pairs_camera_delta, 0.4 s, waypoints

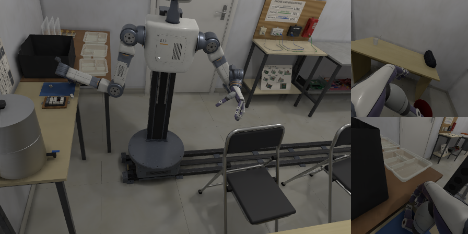R -683 -238 1683, -44 45 78, 71 -36 60, 9, tips 17 30 106, 18 64 108, 7 44 74, -10 41 66, -21 39 59. L 247 -32 1191, -67 73 -14, -65 -48 59, 96, tips 15 12 123, 21 -106 124, 4 -106 125, -13 -107 122, -28 -104 102. Base. Camera 955, 13 -77 -62

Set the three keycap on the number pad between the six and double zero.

R: position x=+1 y=+3 z=+2 rotation rx=+0.1 ry=-0.1 rz=+0.0 grip=-1 thumb thumb_x=+0 thumb_y=+2 thumb_z=+0 index index_x=+0 index_y=-2 index_z=+0 middle middle_x=+0 middle_y=+0 middle_z=+0 ring ring_x=+0 ring_y=+0 ring_z=+0 little little_x=+0 little_y=+0 little_z=+0 | L: position x=+0 y=+0 z=+0 | base forward=+0 left=+0 turn_left=+0.0
